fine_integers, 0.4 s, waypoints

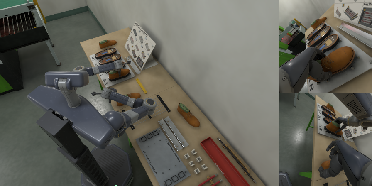R 361 90 946, 0 0 -100, 85 53 0, 43, tips 15 7 118, 15 86 119, 7 44 74, -10 40 66, -21 39 59. L 642 228 912, 2 0 -100, -54 -84 -1, 44, tips 16 -16 124, 21 -75 125, 4 -74 126, -12 -74 122, -28 -87 110. Base. Camera -235 -601 2129, 51 35 -79, 54 -84 -2
36053,9046,94641,15170,27496,15,4288,1501,695,11836,1471,8576,11886,651,4390,7377,-965,4001,6606,-2116,3920,5942,64207,22782,91231,-30081,8885,-223,4391,1556,-1576,12423,2101,-7498,12530,358,-7436,12552,-1237,-7440,12195,-2772,-8731,10983,0,0,0

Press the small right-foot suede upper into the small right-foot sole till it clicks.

36030,9019,94636,15169,27493,26,4298,1492,687,11834,1467,8580,11881,652,4391,7387,-971,4001,6590,-2094,3916,5939,64154,22723,91288,-30078,8895,-227,5265,1570,-1079,12436,2100,-8013,12535,361,-7927,12565,-1240,-7912,12213,-2765,-9174,10834,5,14,-3
